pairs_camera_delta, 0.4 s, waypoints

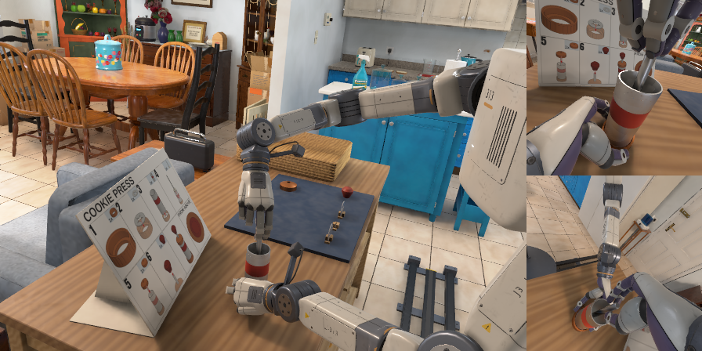R -7 128 930, -8 92 38, 12 39 -91, 14, tips 15 32 124, 24 60 125, 6 62 125, -10 42 57, -22 41 51. L -21 281 987, 5 34 94, 99 13 -10, 58, tips 15 -10 124, 24 -83 126, 6 -84 125, -11 -43 56, -22 -42 51. Base. Camera 656, 8 -92 -38

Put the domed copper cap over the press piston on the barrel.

R: position x=+4 y=-35 z=-4 grip=+67 thumb thumb_x=+0 thumb_y=-33 thumb_z=+0 index index_x=+0 index_y=+35 index_z=+0 middle middle_x=+0 middle_y=+33 middle_z=+0 ring ring_x=+0 ring_y=-2 ring_z=+6 little little_x=+1 little_y=-2 little_z=+5 | L: position x=+0 y=+0 z=+0 rotation rx=+0.0 ry=+0.0 rz=-0.2 grip=-15 thumb thumb_x=+2 thumb_y=-32 thumb_z=-6 index index_x=-1 index_y=+16 index_z=-2 middle middle_x=-1 middle_y=+13 middle_z=-2 ring ring_x=+0 ring_y=+0 ring_z=+0 little little_x=+0 little_y=+0 little_z=+0
